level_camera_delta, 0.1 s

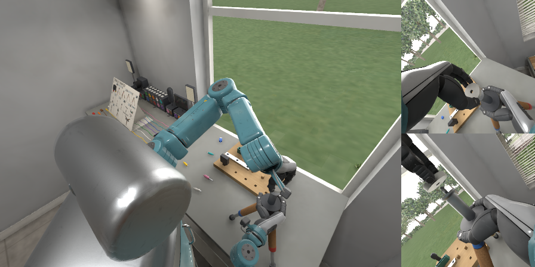R 208 630 369, 9 9 99, 100 3 -9, 34, tips 16 21 123, 24 74 124, 6 68 124. L 208 509 339, 0 100 2, -83 1 -56, 38, tips 15 -19 125, 24 -72 125, 7 -73 125. Base. Camera 863, -4 65 76, 100 6 0

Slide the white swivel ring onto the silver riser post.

R500501500500500499485t499517497i499490499m500492497 L500501500500500500485t501487498i499506499m500506499 B500500500
